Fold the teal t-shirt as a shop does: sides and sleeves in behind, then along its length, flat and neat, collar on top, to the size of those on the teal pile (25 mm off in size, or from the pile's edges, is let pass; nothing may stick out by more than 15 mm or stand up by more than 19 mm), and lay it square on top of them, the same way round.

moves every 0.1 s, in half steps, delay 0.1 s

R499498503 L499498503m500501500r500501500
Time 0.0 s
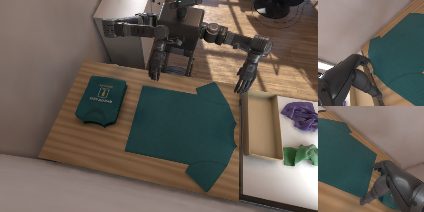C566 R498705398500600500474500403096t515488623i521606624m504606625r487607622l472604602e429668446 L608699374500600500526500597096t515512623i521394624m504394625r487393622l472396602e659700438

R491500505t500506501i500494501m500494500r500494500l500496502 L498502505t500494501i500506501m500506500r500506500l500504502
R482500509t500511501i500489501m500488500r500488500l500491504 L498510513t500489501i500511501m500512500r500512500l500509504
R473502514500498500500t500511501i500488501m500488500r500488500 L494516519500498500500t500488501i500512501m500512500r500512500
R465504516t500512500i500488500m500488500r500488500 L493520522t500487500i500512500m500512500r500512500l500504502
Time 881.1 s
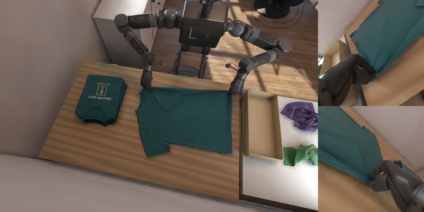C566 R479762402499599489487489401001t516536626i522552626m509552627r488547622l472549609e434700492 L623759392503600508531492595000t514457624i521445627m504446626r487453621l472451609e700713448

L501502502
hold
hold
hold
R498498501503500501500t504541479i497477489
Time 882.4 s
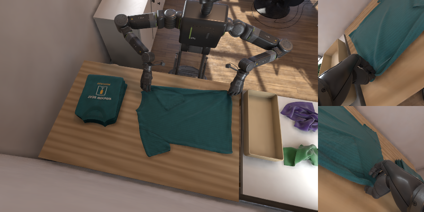C566 R479762403499600494487494401036t515521624i521573625m504572625r487571622l472572609e434699491 L623760392503600507531492595000t514458624i521445627m504446626r487453621l472451609e700713449

R501498502502500499500
R501498502504500498500
R500496500
R502486499503498501500
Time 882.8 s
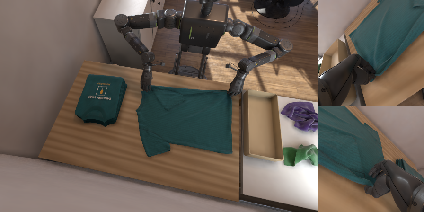C566 R479762403500600496487496401035t515522624i521571625m504572625r487571622l472574609e434699491 L623760392503600507531492595000t514458624i521445627m504446626r487453621l472451609e700713449

R502476499503498501500
R502468499503498501500
R501466497504498500500
R503464496504496498500
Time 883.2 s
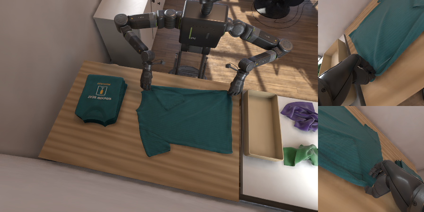C566 R479756403500600499489499401035t515522624i521571625m504572625r487571622l472574609e434697490 L623760392503600507531492595000t514458624i521445627m504446626r487453621l472451609e700713449

R506464494502494499500
R512464493500492500500e501484493
R519466490500490500500
R527466486500490500500
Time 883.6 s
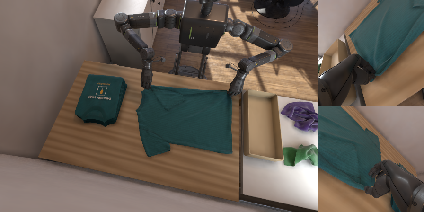C566 R481749401500600499493499400035t515522624i521571625m504572625r487571622l472574609e434695489 L623760392503600507531492595000t514458624i521445627m504446626r487453621l472451609e700713449

R533470485500490500500
R535472484500492500500
R538476482500492500500
R540480481500492500500
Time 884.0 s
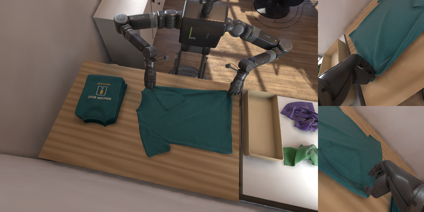C566 R488743398500600500500500400035t515522624i521571625m504572625r487571622l472574609e435693483 L623760392503600508531492595000t514458624i521445627m504446626r487453621l472451609e700713449

R539484484500492500500
R535486486500494500500
R529490487500496500500
R517494493
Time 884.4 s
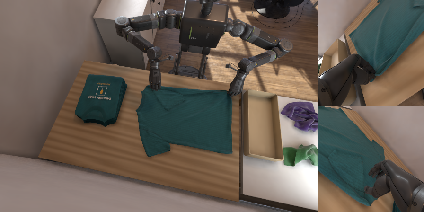C566 R497740394500600500506500400035t515522624i521571625m504572625r487572622l472574609e438691473 L623760392503600508531492595000t514458624i521445627m504446626r487453621l472451609e700713449

R506498499500498500500
hold
hold
R507498496500498500500r500499500l500499500
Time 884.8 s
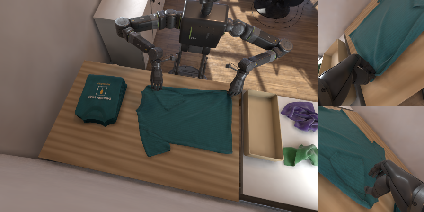C566 R498740393500600500507500400035t515522624i521571625m504572625r487572622l472574609e438691472 L623760392503600508531492595000t514458624i521445627m504446626r487453621l472451609e700713449

R517498489500494500500t500505500i500498500m500498500
R523500483500492500500t500501500i500499500m500499500e508494477
R525502482500492500500t500504500i500498500m500498500e513490473
R528504481500490500500t500499500i501500500m501500500
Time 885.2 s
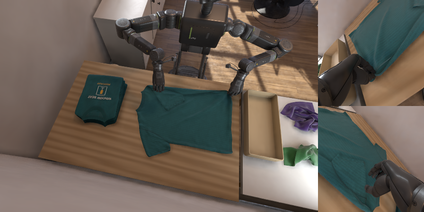C566 R501740391500600500511500401031t515524624i521570625m504570625r487571622l472573609e440690469 L623760392503600508531492595000t514458624i521445627m504446626r487453621l472451609e700713449

R530504480500488500500m501500500
R530508480500488500500i500501500m500501500
R532510479499488498500
R532512479499486498500
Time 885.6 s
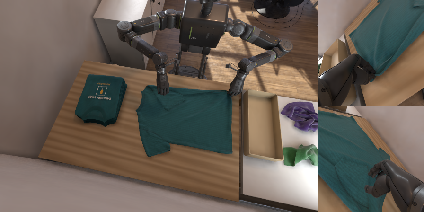C566 R508742386500600501519501402032t515524624i521570625m504571625r487571622l472573609e443689463 L623760392503600508531492595000t514458624i521445627m504446626r487453621l472451609e700713449

R532514479498486501500
R532516479498486501500
R529518478500486500500
R527518479499486498500
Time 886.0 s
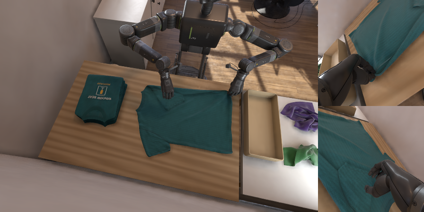C566 R515746381500600500530500405032t515524624i521571625m504571625r487571622l472573609e447691456 L623760392503600508531492595000t514458624i521445627m504446626r487453621l472451609e700713449

R528520481499486498500
R526520481500486500500e518504475
R525520482500486500500
R525522482500486500500
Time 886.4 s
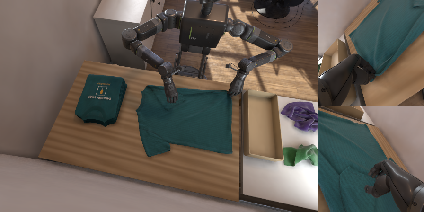C566 R521750376500600501540501408032t515524624i521571625m504571625r487571622l472573609e451693450 L623760392503600508531492595000t514458624i521445627m504446626r487453621l472451609e700713449

R524526485498486501500
R519528488497488499500
R513528491499490498500
R507526496500492500500
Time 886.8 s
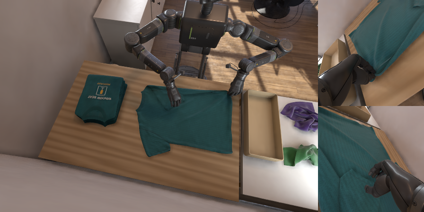C566 R526756372500600500548500413032t515524624i521571625m504571625r487571622l472573609e454696445 L623760392503600508531492595000t514458624i521445627m504446626r487453621l472451609e700713449

R502524499
R499522503
R499520503
R498512501
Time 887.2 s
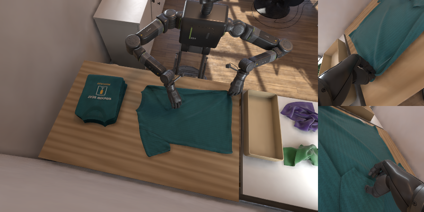C566 R527762372500600500551500414032t515524624i521571625m504571625r487571622l472573609e456699444 L623760392503600508531492595000t514458624i521445627m504446626r487453621l472451609e700713449

R498502501
hold
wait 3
R497496504
hold
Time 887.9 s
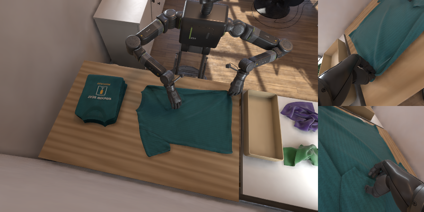C566 R526763372500600500551500414032t515524624i521571625m504571625r487571622l472573609e456700444 L623760392503600508531492595000t514458624i521445627m504446626r487453621l472451609e700713449

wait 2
Rt500504500i500496500m500495500r500495500l500495500
R499500503
R498500505t500504500i500495500m500495500r500495500l500495500
Rt500504500i500495500m500495500r500495500l500495500
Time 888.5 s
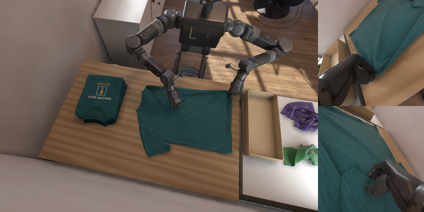C566 R526763372500600500551500414026t515526624i521568625m504567625r487567622l472569609e456700444 L623760392503600508531492595000t514458624i521445627m504446626r487453621l472451609e700713449

R497500504i500495500m500495500r500495500l500495500
R497500504t500503500i500495500m500495500r500495500l500495500
R497500504t500503500i500495500m500494500r500495500l500495500
R498498505t500504500i500495500m500494500r500495500l500495500
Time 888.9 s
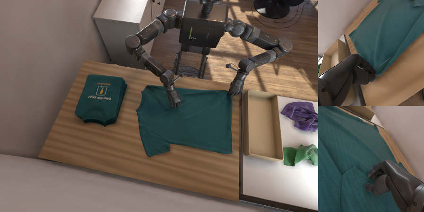C566 R526763373500600500551500414017t515530624i521562625m504562626r487561622l472563609e455700444 L623760392503600508531492595000t514458624i521445627m504446626r487453621l472451609e700713449

R498498505t500504500i500495500m500494500r500495500l501495500
R497498504t500504500i500495500m500494500r500495500l501495500
R497498504t500504500i500495500m500494500r500495500l500495500
R498498505t500505500i500494500m500494500r500495500l500495500
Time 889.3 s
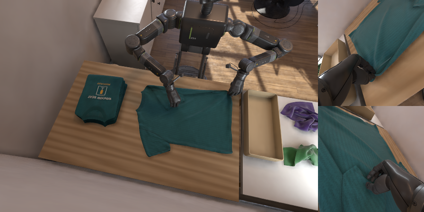C566 R526763373500600500551500414006t515534624i521556626m504554626r487555622l473557609e455700445 L623760392503600508531492595000t514458624i521445627m504446626r487453621l472451609e700713449

R498498505t500505500i500494499m500494499r500495500l500495500
Rt500506500i500493498r500495500l500495500
R497500504t500507500
hold
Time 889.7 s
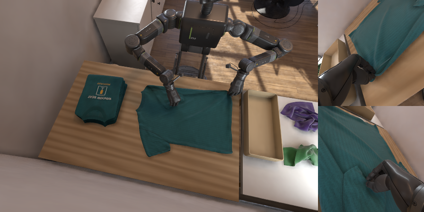C566 R526763374500600500551500414000t515537625i521551626m504549626r487548622l472550609e454700445 L623760392503600508531492595000t514458624i521445627m504446626r487453621l472451609e700713449

Rt501517494i499492497m501495498
Rt503530486i498484493m501491495
Rt505539478i497478489m501488493
R498498501
hold
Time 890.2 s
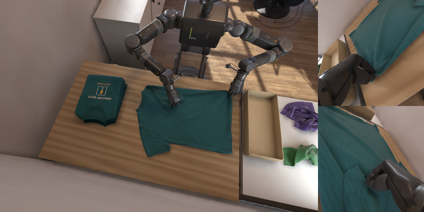C566 R525763374500600500551500414000t515540625i522551626m504548626r487547622l472549609e454700445 L623760392503600508531492595000t514458624i521445627m504446626r487453621l472451609e700713449

Rt505537480
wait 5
R499492503 L498488501
R498486501 L498480501
R497482499e498486501 L496472500
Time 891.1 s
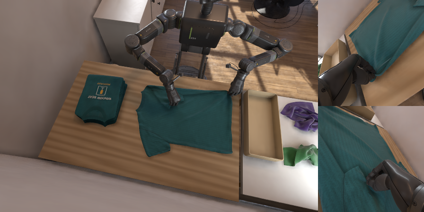C566 R525763374500600500551500414000t515541624i522551626m505548626r487547622l472549609e454700445 L623759392503600508531492595000t514458624i521445627m504446626r487453621l472451609e700713449

R496480500500502500500e498484501 L496468497
R496476500 L494466494
R496476500500504500500 L495466491
R495474498 L493466488
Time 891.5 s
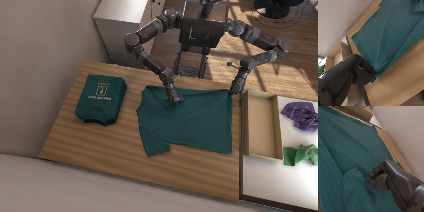C566 R525759373500600500550500413000t515541624i522551626m505548626r487547622l472549609e454697445 L623753391503600508531492595000t514458624i521445627m504446626r487453621l472451609e699713447

R495474498499502498500 L493468486500498500500
R495476498500504500500 L492470484
R495480498 L491474482
R496482497500502500500 L492478484
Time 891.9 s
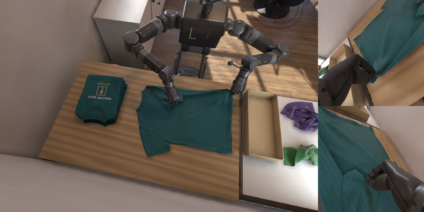C566 R524754372500600500547500412000t515541624i522551626m505548626r487547622l472549609e454695446 L621746387503600508530492595000t514458624i521445627m504446626r487453621l472451609e696716442

R496486497 L493482488500498500500
R497490499 L496490493
hold
hold
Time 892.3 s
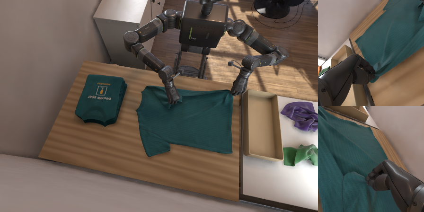C566 R523752372500600500547500412000t515541624i522551626m505548626r487547622l472549609e454694446 L620744384503600508529492595000t514457624i521445627m504446626r487453621l472451609e694717438

R499498503
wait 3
R495496498500502500500 L496488488
R492494493501506502500 L494480476502500499500
R490492489503506501500 L491482471
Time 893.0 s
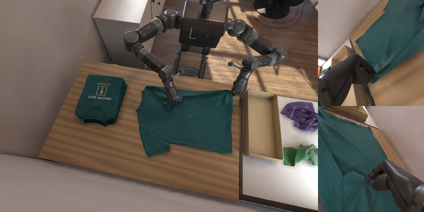C566 R523751371500600501546501411000t515541624i522551626m505548626r487547622l472549609e454694446 L620743383503600508529492595000t514457624i521445627m504446626r487453621l472451609e693718437

R490494489503504501500 L491486471502498499500
R490496489501504502500 L491486471
R491496491501506502500 L493488470500498500500
R491498491503506501500 L493494470502498499500
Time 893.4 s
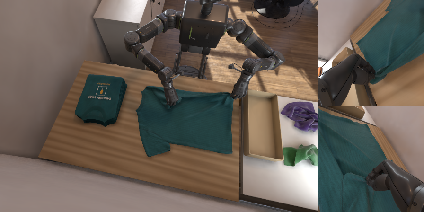C566 R521751368499600502542503409000t515541624i522551626m505548626r487547622l472549609e455694445 L618740376503600509528490595000t514457624i521445627m504446626r487453621l472451609e688720431

R490498489503506501500 L493498470
R490502489503506501500 L492504468504498498500
R490504489504506503500 L492508468506498499500
R491506491505506502500 L491512466506500499500
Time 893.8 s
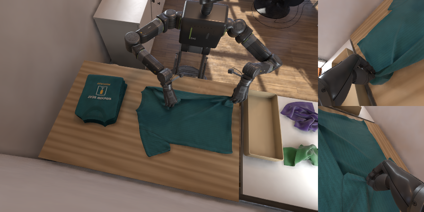C566 R519751366498600505538505408000t515542624i522551626m505548626r487547622l472549609e456694444 L617740369504599512527487595000t514457624i521445627m504446626r487453621l472451609e683721425

R490506489505506502500 L493514465505500497500
R491508491504506503500e508496494 L492516468505498497500
R491510491504506503500e508496494 L494520472506498499500
R493508490503506501500 L495518473506500499500
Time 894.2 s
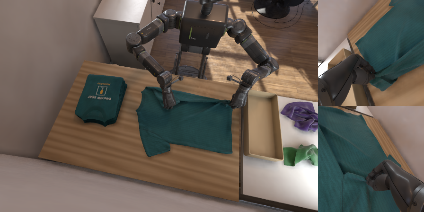C566 R516753363497600509533509406000t515542624i522551626m505548626r487547622l472549609e458693441 L615745361505598518526481595000t514457624i521445627m504446626r487453621l472451609e676723420

R494508492503506501500 L494518476505500497500
R494506492503504501500 L493516479505500497500
R492506493504504503500 L496518480505500497500
R493506495505504502500 L496518480505500497500
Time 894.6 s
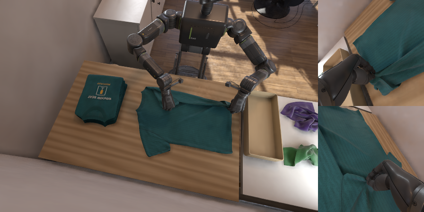C566 R515755361496599511530512405000t515542624i522551626m505548626r487547622l472549609e459694440 L614749356506597522526477594000t514457624i521445627m504446626r487453621l472451609e673724417

R494506494504504500500 L496518480504498500500
R494508494503504501500 L495518482504500500500
R494506494503504501500 L496520484505500497500
R495506496503504501500 L497520486505500497500
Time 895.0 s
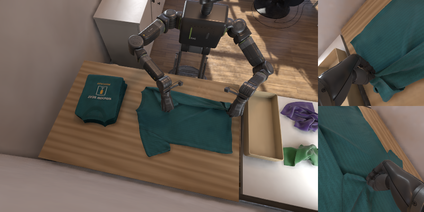C566 R514758360496599515527516405000t515542624i522552626m505548626r487547622l472549609e462695438 L613754351508596527525472593000t514457624i521445627m504446626r487453621l472451609e668725414

R495506496503504501500 L496520488504500498500
R497504499 L499512494502500499500
hold
hold
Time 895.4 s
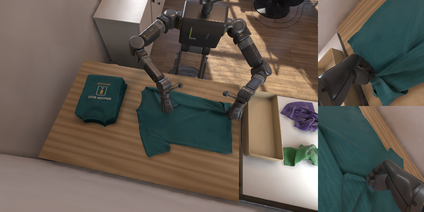C566 R513759359496599517525517405000t515542624i522552626m505549626r487547622l472549609e462695437 L613757349508595529525469592000t514457624i521445627m504446626r487453621l472451609e666726413

hold
L499498503
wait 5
R500500500503500501500 L501502497502500499500
R499504498505500502500 L502506495
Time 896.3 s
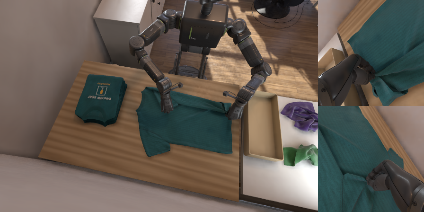C566 R513759359496599516525517405000t515542624i522552626m505549626r487547622l472549609e462695437 L613757349508595529525470592000t514457624i521445627m504446626r487453621l472451609e666726413

R498508496505500502500 L502508492504500500500
R496508497505500502500 L504510491
R496506497506500503500 L503508494502500499500
R497504499505500502500 L504508495502500499500
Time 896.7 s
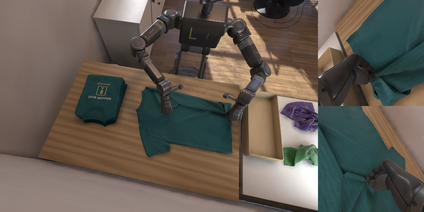C566 R513760358495598521525521405000t515543624i522552626m505549626r487547622l472549609e464696436 L614759347509594532525467591000t514457624i521445627m504446626r487453621l472451609e664726412

hold
L500500500
R501496502500500500500
hold
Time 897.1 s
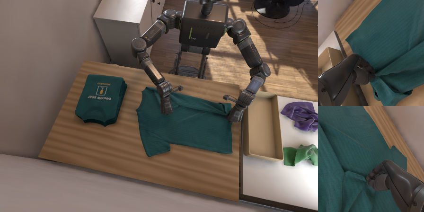C566 R513761358494597523525524406000t515543624i522552626m505549626r487547622l472549609e466696435 L614761347509594533525466591000t514457624i521445627m504446626r487453621l472451609e664727412

R498498501
hold
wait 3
R500498500t504530484i497481492m500491495r500502500l500502500 L498496501t505469484i498520491m500509495r500498501l499498501
Rt502510494i498497498m499504498r500507500l498509501 L499496498498500501500t502488494i500504497m500499498r499488501l498490502
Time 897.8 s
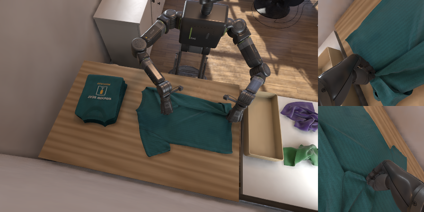C566 R512761358494597523525524406000t515543624i522552626m504549626r487547622l472549609e466696435 L614761347509594533525466591000t515457624i521445627m504446626r487453621l472451609e664727412

R501496497t501486500i499514500m500514500r499524502l499521501 L499496498496500500500t500513499i499489499m500489499r500479501l499480501
R501496497497500499500t501478501i500520501m500525502r499523500l500522500 L501496497494500501500t499522501i497483500m500484500r499476501l500478500
R501496497t501476502i500522499m501520500r500517500l502515499 L500496496494500501500t500526501i498483499m500484500r501486499l501486499
R501498497t500487501i500512499m501510499r501507499l501507499 L500496496496500500500t500515501i499490500m500491500r501493499l501493499
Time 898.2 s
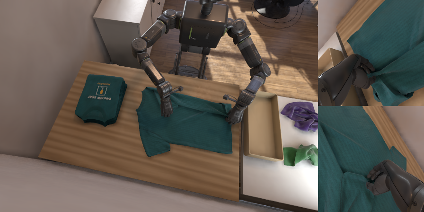C566 R513761357494597522525523406023t515529624i521565627m503567627r487569623l471570610e466696434 L614760345508595529525469592023t515471624i522433626m504433625r487431623l471430610e664727413

R502498495497500499500t500496500i500504499r501502499l501503499 L498496496495500503500t500505500i499497500m500497500l501497499
R500498496 L498496496495500503500t500499500
R500496496t500501500 L501496497494500501500i500501500
R501496497498500501500 L499496498494500501500
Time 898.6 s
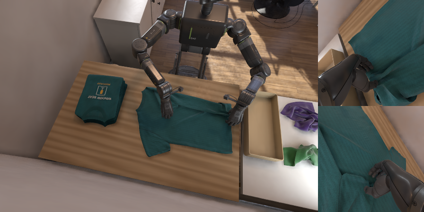C566 R513761355495598521525522406037t515521625i521572625m505573625r488573621l473575609e467697434 L614760344507596526525473593037t515479624i521427626m504427625r488427622l472426609e665727413

R501496497 L499498498
R499494498497500499500 L499496498496500502500
R499484498496502497500 L499488498496500500500
R497474499495504498500 L499480498496500500500e504488498
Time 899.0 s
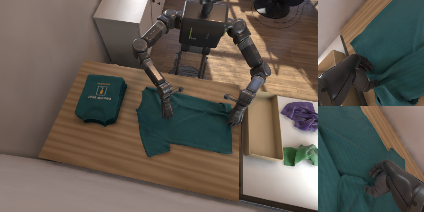C566 R513760354495598520525521405036t515521625i521572625m505573625r488573621l473575609e467697434 L614760343506597523526476594036t515479624i521428626m504427625r488427622l472426609e666727414

R497464499492504498500 L499472498494500501500
R496458500490504498500 L499466498494500501500
R494458501493506499500e492476506 L497464499494500501500
R492456502495508498500 L497462499493500504500
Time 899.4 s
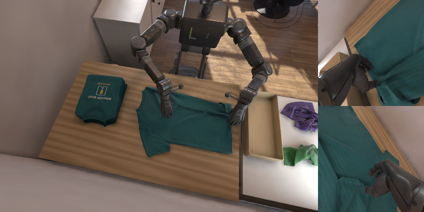C566 R512752353497599514521514403036t515521625i521572625m505573625r488573621l473575609e465692436 L614753342505598518526481595036t515479624i521428626m504427625r488427622l472426609e667725413

R489454506496508497500 L500460500493502504500
R482452509497508499500 L504456503494504501500
R475452513496510500500 L505454504496504500500
R469454514496510500500 L504456503496502502500
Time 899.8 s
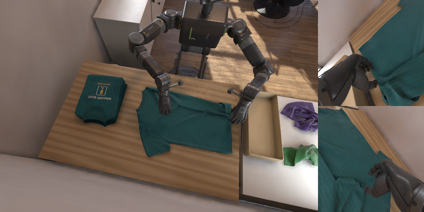C566 R510743354498599512516512402036t515521625i521572625m505573625r488573621l473575609e462689438 L614746342504599514528485595036t515479624i521428626m504427625r488427622l472426609e668723413

R464456517497510499500 L504454503495502503500
R460458519497510499500 L506456503494504501500
R456462523498508501500e476480528 L507460505496504500500
R454464524498508501500 L507460505496504500500
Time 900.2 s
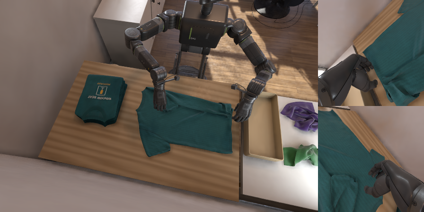C566 R501734358499600509508509401036t515521625i521572625m505573625r488573621l473575609e456684445 L616736342503599510530489595036t515479624i521428626m504427625r488427622l472426609e669719413

R457470525497508499500 L510464506496502502500
R459476524497506499500 L510468506496502502500
R462480522498506501500 L508472507496502502500
R467482520500504500500 L506476506
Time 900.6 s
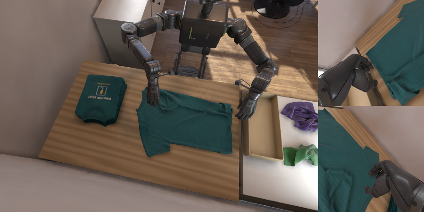C566 R493729363500600507503507400036t515521625i521572625m505573625r488573621l473575609e452683451 L617730343502600507532492594036t515479624i521428626m504427625r488427622l472426609e670717413

R481490512500502500500 L503486505498502501500
R494496506
R501498502500500500500
R501498502
L501498502
